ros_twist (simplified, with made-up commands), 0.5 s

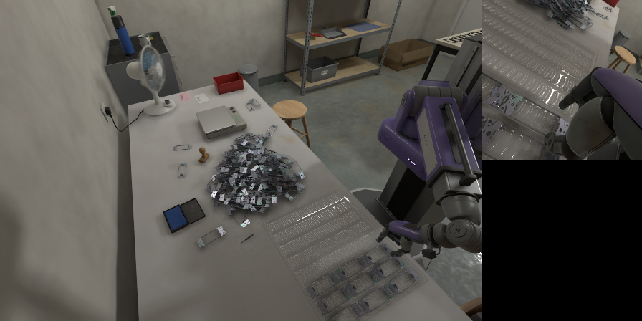R 398 346 34, 22 4 -98, 20 -98 0, 17, tips 14 23 123, 15 77 123, 7 33 78, -8 30 70, -18 31 62. Base. Camera 891 629 819, -12 -73 -68, -97 24 -9

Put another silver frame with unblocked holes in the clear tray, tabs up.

twist: {linear: {x: 0.084, y: -0.057, z: 0.074}, angular: {x: 0.07, y: 0.12, z: 0.03}}
gripper: {position: 0.024}
thumb: {thumb_x: 0.000, thumb_y: -0.005, thumb_z: 0.000}
index: {index_x: 0.000, index_y: -0.002, index_z: 0.000}
middle: {middle_x: -0.002, middle_y: 0.003, middle_z: 0.014}
ring: {ring_x: -0.002, ring_y: 0.003, ring_z: 0.013}
little: {little_x: -0.002, little_y: 0.002, little_z: 0.014}
cmd_vel: {linear: {x: 0.000, y: 0.000}, angular: {z: 0.000}}
